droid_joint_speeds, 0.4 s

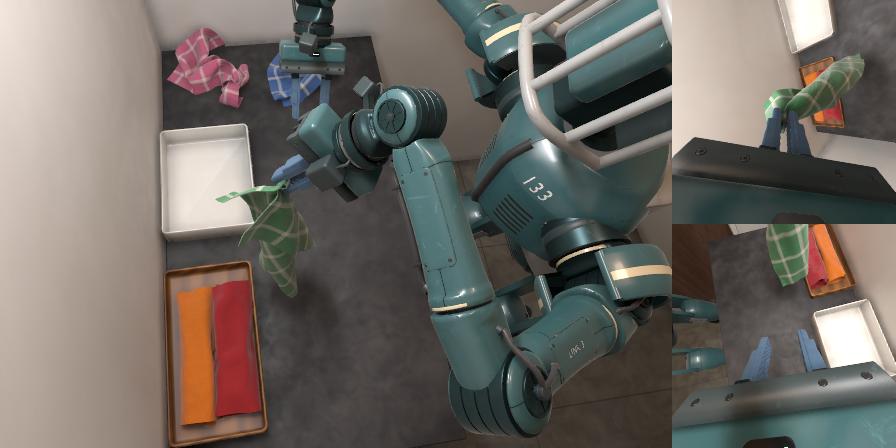R joints 88 70 -71 112 117 -75 -45, 424 -205 280, 12 60 -79, 99 -7 11, 38. L joints 120 24 -78 97 -95 92 -49, 488 32 459, 63 -15 -77, -62 51 -60, 10. Torso joints 324. Camera 511 372 1063, -12 -40 -91, -99 15 6

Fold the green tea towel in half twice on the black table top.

[0.00, 0.00, 0.00, 0.00, 0.00, 0.00, 0.00, 0.65, 0.14, -0.08, -0.19, 0.02, -0.17, 0.06, -0.31, 0.95, 0.002]
